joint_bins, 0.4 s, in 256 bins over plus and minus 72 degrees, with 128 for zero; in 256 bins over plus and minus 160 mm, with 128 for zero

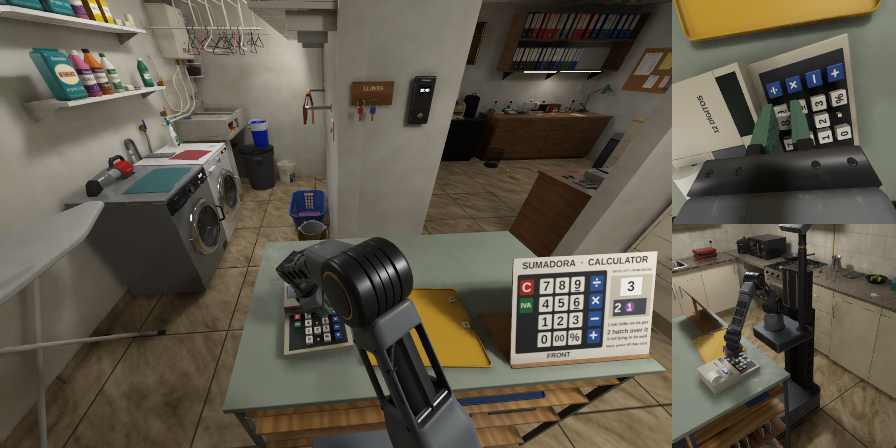R joints -29 35 99 -22 62 -45, 472 158 79, -3 -40 -92, -100 4 1, 18. Torso joints 497. Base. Camera 27 159 702, 82 -7 -57, -9 -100 0

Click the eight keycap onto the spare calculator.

125 130 126 126 126 125 0 128 128 128 128
